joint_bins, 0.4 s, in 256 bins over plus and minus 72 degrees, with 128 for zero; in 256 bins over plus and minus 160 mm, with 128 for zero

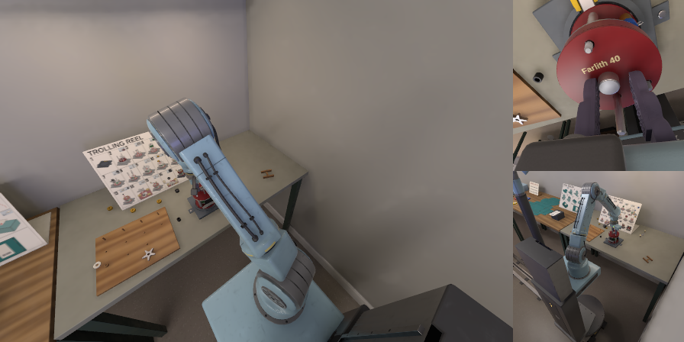R joints -17 37 -19 106 6 46 -12, 557 34 914, 0 1 -100, -21 -98 -1, 28. Torso joints 521. Base. Camera 5 135 1512, 57 -44 -70, -61 -79 0

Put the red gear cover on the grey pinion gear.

127 127 128 128 127 129 128 93 128 128 128 128
